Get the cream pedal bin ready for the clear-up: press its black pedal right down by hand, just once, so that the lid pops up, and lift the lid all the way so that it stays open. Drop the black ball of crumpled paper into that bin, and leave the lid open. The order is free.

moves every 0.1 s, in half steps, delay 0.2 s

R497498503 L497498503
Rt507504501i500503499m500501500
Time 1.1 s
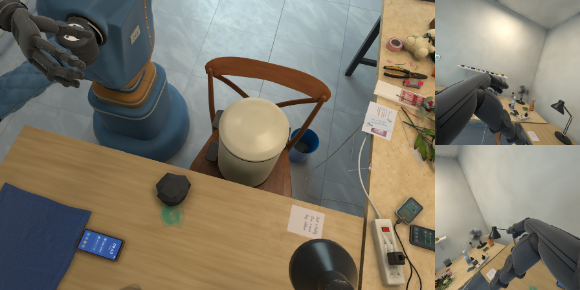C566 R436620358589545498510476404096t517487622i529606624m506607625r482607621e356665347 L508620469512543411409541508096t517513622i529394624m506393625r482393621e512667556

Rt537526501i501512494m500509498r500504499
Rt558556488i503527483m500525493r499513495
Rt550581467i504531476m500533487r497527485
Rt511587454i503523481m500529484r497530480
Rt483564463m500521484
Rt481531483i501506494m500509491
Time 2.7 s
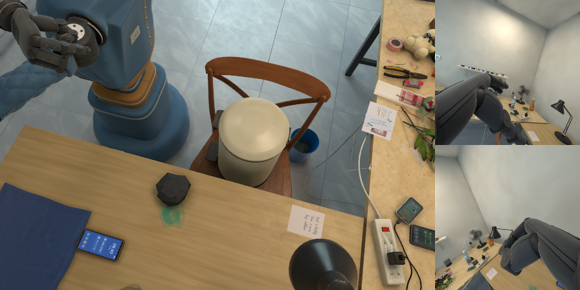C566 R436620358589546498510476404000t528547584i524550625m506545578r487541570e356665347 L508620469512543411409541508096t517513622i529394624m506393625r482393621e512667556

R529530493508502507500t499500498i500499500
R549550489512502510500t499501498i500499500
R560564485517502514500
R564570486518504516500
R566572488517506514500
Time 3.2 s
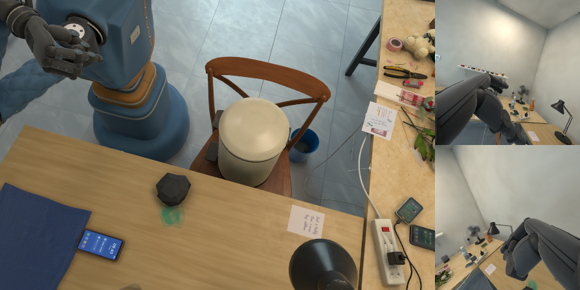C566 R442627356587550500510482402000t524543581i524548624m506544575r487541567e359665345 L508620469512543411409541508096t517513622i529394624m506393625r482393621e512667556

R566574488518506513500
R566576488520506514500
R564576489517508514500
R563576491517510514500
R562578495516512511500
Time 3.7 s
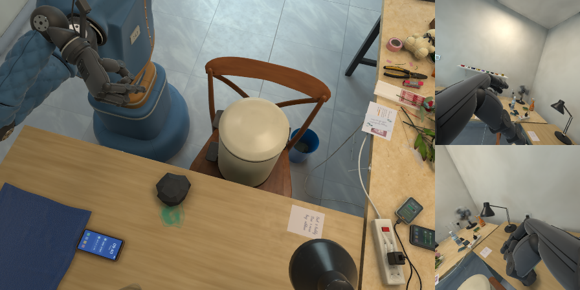C566 R461648352579561506507501400000t523544581i523547624m506544575r487541567e368665340 L508620469512543411409541508096t517513622i529394624m506393625r482393621e512667556

R561580497516512511500e611562471
R558580503515514510500e595554484
R557580507513516509500e579534494
R552584513512520510500e571524497
R547586519511524509500e571522500
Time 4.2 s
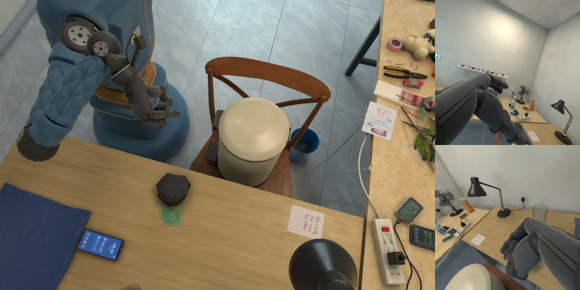C566 R478671351572569508495517402000t523544581i523547624m506544575r487541567e393676333 L508620469512543411409540508096t517513622i529394624m506393625r482393621e512667556

R539580525506524505500e566516503
R526572531503522503500e560510507
R518566534503522503500e553494506
R511560536502522501500e550478506
R502556538497522500500e550464509
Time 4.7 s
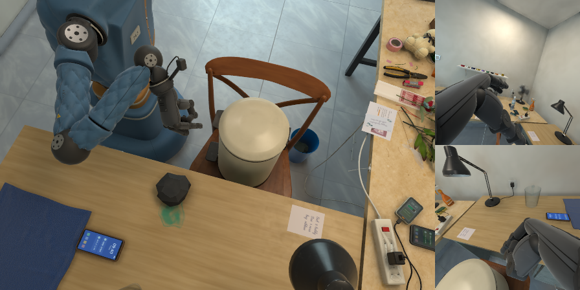C566 R490694356568573500474524407000t523544581i523547624m506544575r487541567e411681333 L508620469512543411409541508096t517513622i529394624m506393625r482393621e512667556

R497558540497520500500e555462513
R494564544496520499500e567462520
R487574552494522498500e585466530
R480578554493520496500e591476538
R479586553494518498500e594496547
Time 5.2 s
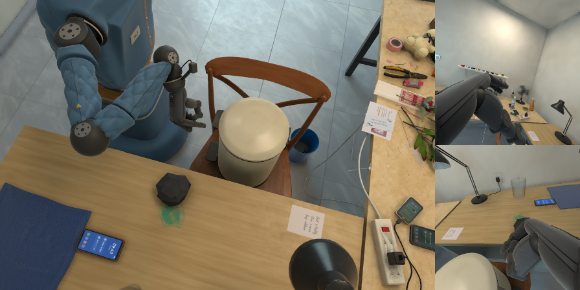C566 R492712366567572485456523413000t523544581i523547624m506544575r487541567e426672336 L508620469512543411409541508096t517513622i529394624m506393625r482393621e512667556

R480590548494514498500e589520550
R482592543497508497500e570544544
R486594538e551558539
R490598531e540564534
R495598525504498501500
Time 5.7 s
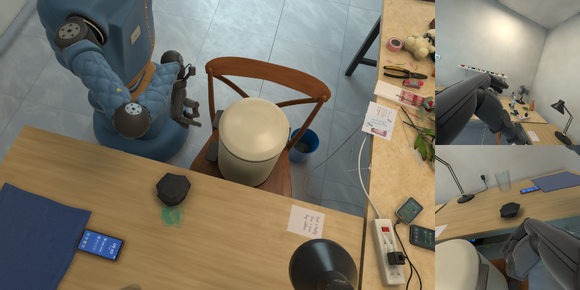C566 R487736379567569471445519419000t523544581i523547624m506544575r487541567e449674349 L508620469512543411409540508096t517513622i529394624m506393625r482393621e512666556

R499600520507494501500
R503598515507490501500
R505598510509488502500
R510596506510488503500
R511594502510488503500
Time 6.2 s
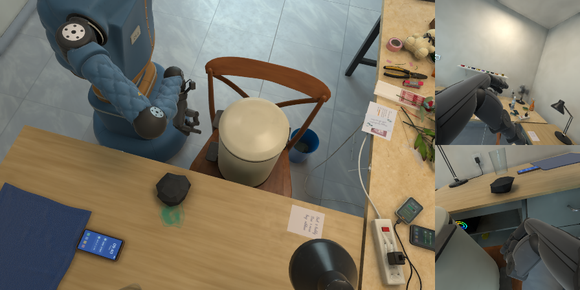C566 R487764386567570475447522418000t523544581i523547624m506544575r487541567e456691356 L508620469512543411409541508096t517513622i529394624m506393625r482393621e512666556

R511584502511488502500e498528509
R510570501511488502500
R510556498509490502500
R507546498507492504500
R504526498506494502500
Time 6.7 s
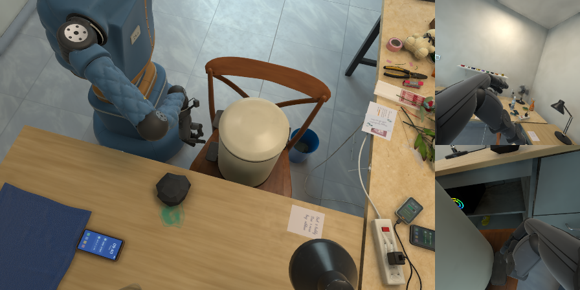C566 R490789387568573490456529415000t523544581i523547624m506544575r487541567e455701359 L508620469512543411409541508096t517513622i529394624m506393625r482393621e512666556

R501508498
hold
hold
hold
hold
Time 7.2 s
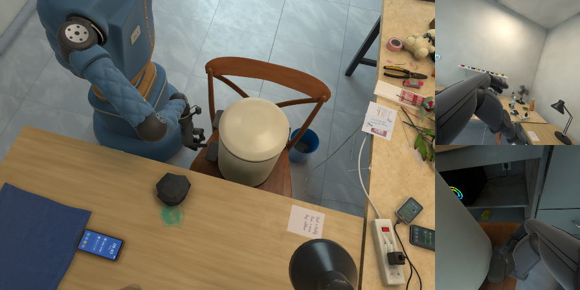C566 R492796387567574496459532414000t523544581i523547624m506544575r487541567e454704359 L508620469512543411409541508096t517513622i529394624m506393625r482393621e512666556

hold
R497496500
R497494500
hold
R499498502
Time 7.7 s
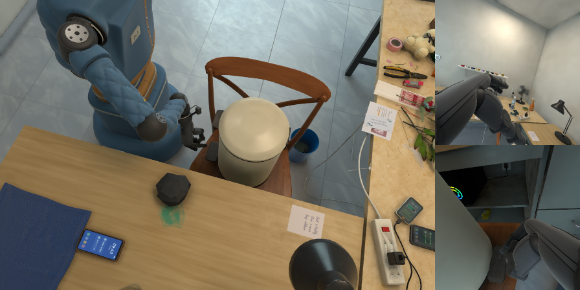C566 R491796387567574496459532414000t523544581i523547624m506544575r487541567e454704359 L508620469512543411409541508096t517513622i529394624m506393625r482393621e512666556

hold
R502502501
R512520505
R522540508
R525544511
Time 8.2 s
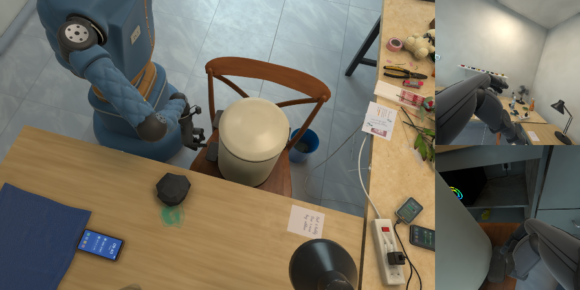C566 R492796387567574496459532414000t523544581i523547624m506544575r487541567e454704359 L508620469512543411409541508096t517513622i529394624m506393625r482393621e512666556

R522540508
R515536505
R507530504
R503526503
R502524501
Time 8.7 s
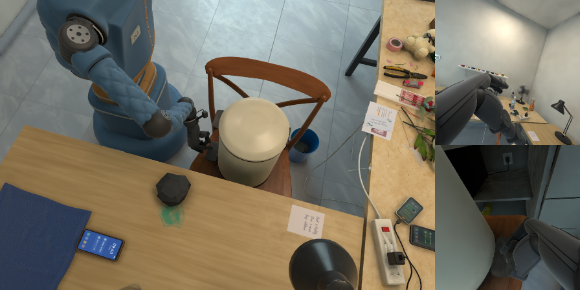C566 R498808389567574495459532414000t523544581i523547624m506544575r487541567e456712367 L508620469512543411409541508096t517513622i529394624m506393625r482393621e512666556

R501524498
R498524499
R497532503
R499540507i501506503
R501542508i501509504e505524528
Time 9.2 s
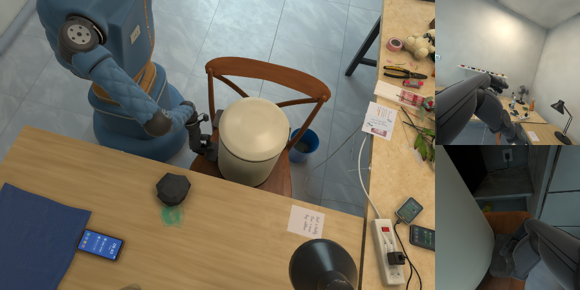C566 R499814388568573494459531414000t523544581i523542622m506544575r487541567e456716370 L507620470512543410409541508096t517513622i529394624m506393625r482393621e512666556

R501542508
hold
R499518507i501511504
Ri501511504
R498510506500498503500i501512504
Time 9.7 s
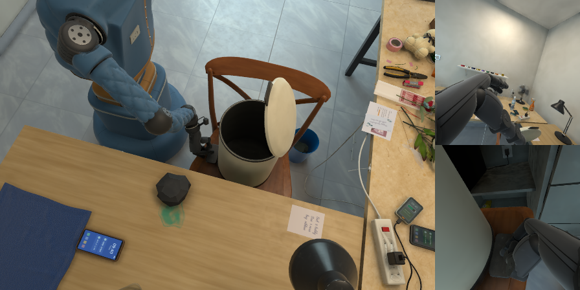C566 R499821388568573495459532414000t523543581i523542622m506544575r487541567e456720373 L508620470512543411409540508096t517513622i529394624m506393625r482393621e512667556

Ri501512504
R498504506i501513504
R495484506i501514505
R492462503i501511504
R494446498
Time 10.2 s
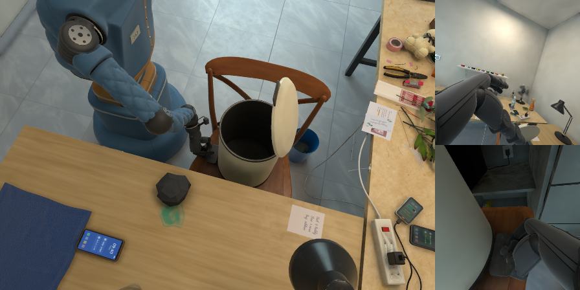C566 R499820388567574495460531414000t523544580i523545622m506544575r487541567e456719373 L508620470512543411409541508096t517513622i529394624m506393625r482393621e512667556

R494438500500502497500i500501500
R496432499500502494500i500499499
R497424497499502492500i499494499
R498414499499504489500i499493499e501454472
R499404502500506487500e502450473
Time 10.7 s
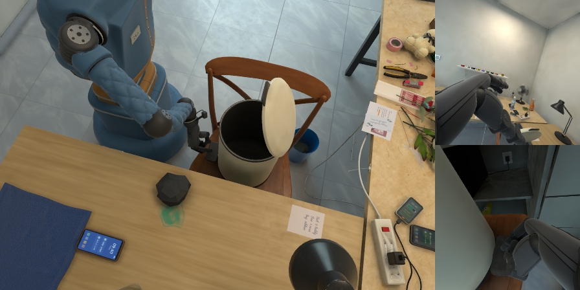C566 R497807389568573495459532414000t523544580i524555626m506544575r487541567e457711366 L508620469512543411409541508096t517513622i529394624m506393625r482393621e512666556

R499402502499504486500i500496499e498452475
R497402503499504483500e495458478
R498402506498504480500e496460480
R498402506498504480500e496462483
R496406505498504480500e496466483
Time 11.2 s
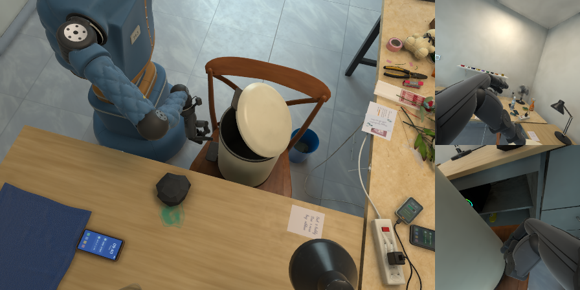C566 R497781389576564492461537416000t523544580i524548624m506544575r487541567e456698358 L508620469512543411409541508096t517513622i529394624m506393625r482393621e512666556

R496414502498504480500e496470486
R496426502498502480500e495474490
R496436502498502480500 L497496500
R494448500500502484500
R496462502499500489500
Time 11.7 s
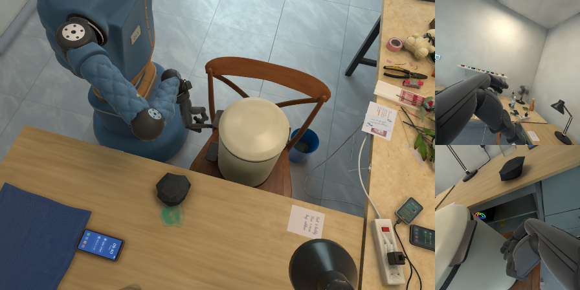C566 R497756390586549489465543416000t523544581i524548624m506544575r487541567e454689354 L508620469512543411409540508096t517513622i529394624m506393625r482393621e512666556

R499478502
hold
R497498500
hold
hold
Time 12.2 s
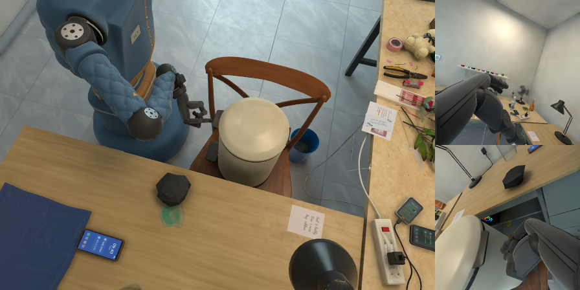C566 R497748390590542489469545416000t523544581i524548624m506544575r487541567e453686353 L508620469512543411409541508096t517513622i529394624m506393625r482393621e512666556

hold
hold
R499500502
hold
hold
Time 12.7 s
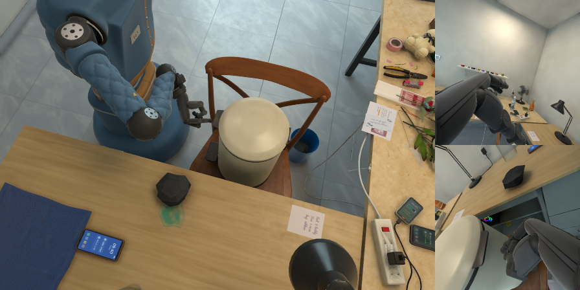C566 R497748390590542489469545416000t523544581i524548624m506544575r487541567e453686353 L508620469512543411409541508096t517513622i529394624m506393625r482393621e512666556

R500496500
R512492495
R525488490501502498500
R528482489
R522476493
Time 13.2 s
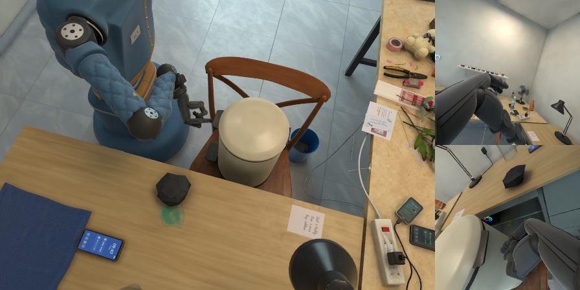C566 R498748389590542489469545416000t523544581i524548624m506544575r487541567e453686352 L508620469512543411409541508096t517513622i529394624m506393625r482393621e512666556

R511468496
R504460498
R501450498
R507438498e494460492
R521430494497500500500i500499500e495448493
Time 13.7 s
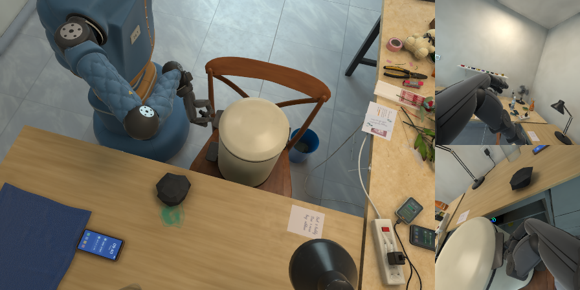C566 R503741388590541488468546417000t523544581i524548624m506544575r487541567e452681351 L508620469512543411409541508096t517513622i529394624m506393625r482393621e512666556

R535424490497498500500
R547420485496496502500
R555418482493496505500
R562418480492496506500i500499500
R561418481492494506500
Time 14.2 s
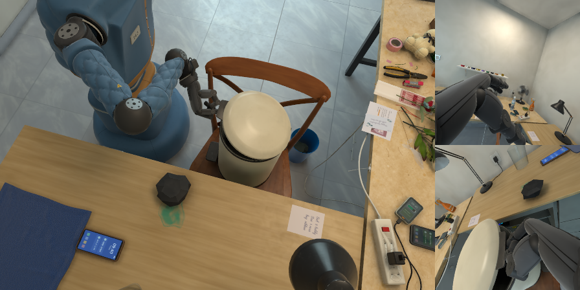C566 R509722386590542489469544416000t523544581i524547624m506544575r487541567e449668349 L508620469512543411409541508096t517513622i529394624m506393625r482393621e512666556

R555418482490494505500
R557420480490494505500
R565426479492494506500e505464515
R572434477492494506500e513466522
R576442476490494505500
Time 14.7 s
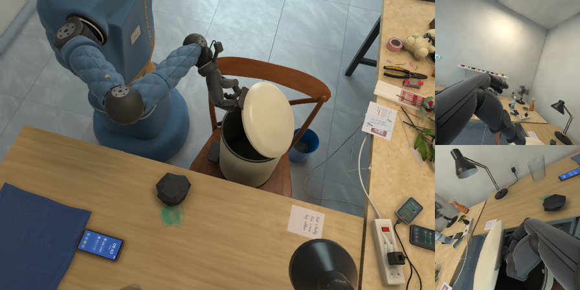C566 R526701380588546490472535411000t523544581i523547624m506544575r487541567e447656350 L508620469512543411409541508096t517513622i529394624m506393625r482393621e512666556

R580450474490494505500
R580460474492494503500
R576470476492494503500
R569480478492494503500
R561486481495494503500
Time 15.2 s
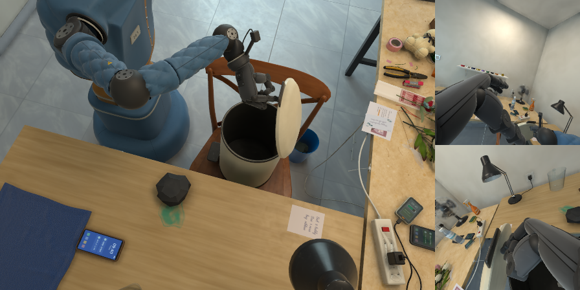C566 R548686373586551491475526407000t523544581i523547624m506544575r487541567e452650357 L508620469512543411409541508096t517513622i529394624m506393625r482393621e512666556

R551490483496496502500
R540494487496498502500
R519498493
hold
R497496500498500499500
